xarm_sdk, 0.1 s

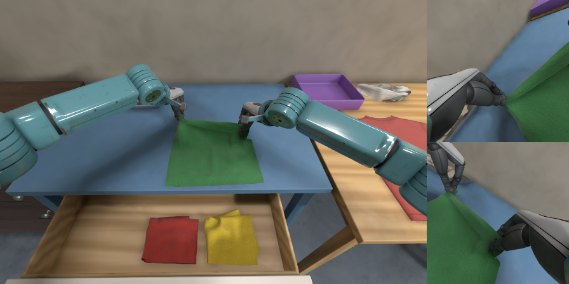R 650 -89 829, 7 26 -96, 99 7 9, 0, tips 16 41 126, 22 52 126, 4 47 126. L 706 117 841, 8 -2 -100, -98 20 -9, 0, tips 15 -44 125, 22 -51 126, 3 -53 126. Base. Head 0 47. Camera 186 0 1271, 68 0 -73, 0 -100 0
right.set_servo_cartesian([649.9, -88.7, 828.8, 174.8, -14.8, 95.5])
right.set_gripper_position(0)
right.move_thumb(15.9, 40.6, 125.9)
right.move_index(21.8, 52.3, 126.2)
right.move_middle(3.7, 47.0, 125.5)
left.set_servo_cartesian([706.1, 116.6, 840.8, -175.1, -0.4, -101.7])
left.set_gripper_position(0)
left.move_thumb(15.4, -43.6, 125.5)
left.move_index(21.7, -50.7, 125.6)
left.move_middle(3.2, -52.7, 126.4)
base.move(0.0, 0.0, 0.0)
head.move(0.1, 47.1)

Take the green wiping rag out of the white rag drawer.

right.set_servo_cartesian([654.0, -88.6, 825.6, 174.8, -14.9, 95.5])
right.move_thumb(17.2, 63.9, 117.0)
right.move_index(19.6, 37.0, 120.2)
right.move_middle(5.0, 40.8, 122.1)
left.set_servo_cartesian([711.3, 116.6, 836.0, -175.1, -0.4, -101.7])
left.move_thumb(16.8, -63.9, 118.0)
left.move_index(20.3, -40.1, 120.7)
left.move_middle(4.8, -44.6, 122.9)
base.move(0.0, 0.2, 0.0)
